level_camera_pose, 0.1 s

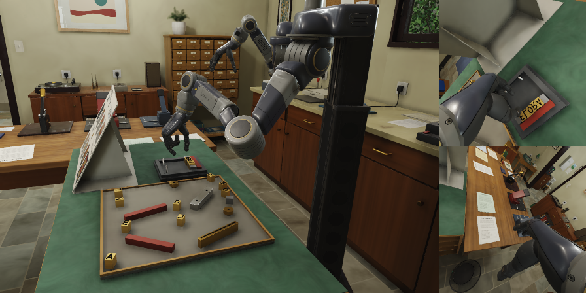R 20 135 1558, 0 100 0, -96 0 29, 96, tips 15 -12 123, 21 106 124, 4 106 125, -13 107 122, -28 104 102. L -133 366 1041, 28 96 4, 94 -28 17, 17, tips 15 -24 124, 15 -70 126, 6 -43 73, -10 -41 64, -22 -40 58. Base. Camera 446, 1 32 95, 100 -2 0
R505534640500600500404500529096t500500500i500500500m500500500r500500500l500500500 L467592510528596504594472517017t500500500i500500500m500500500r500500500l500500500 B500500500

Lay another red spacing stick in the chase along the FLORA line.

R505534639500600500404500529096 L464592494522597497597477494017t499500500r500500501l501500501
